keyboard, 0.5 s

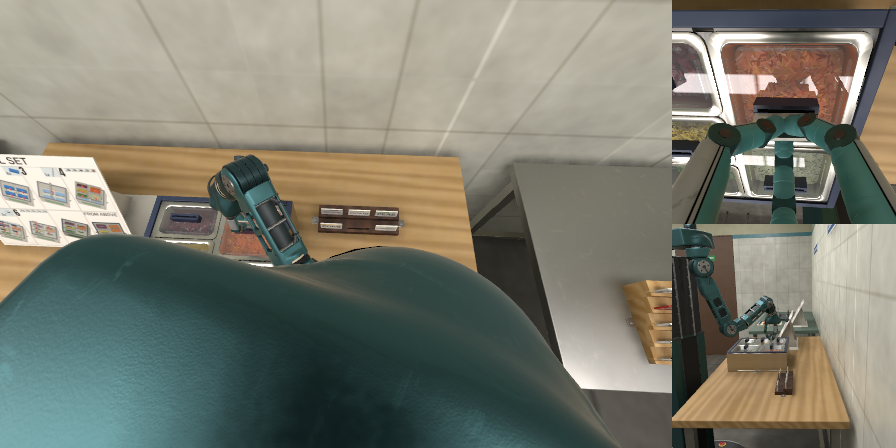R -234 662 305, -6 100 -7, 84 1 -54, 1, tips 0 -7 152, 7 4 152, -10 6 153. Base. Camera 846, 0 91 41, 100 0 0

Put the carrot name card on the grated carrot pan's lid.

> d1 f5 w2 j1 x1
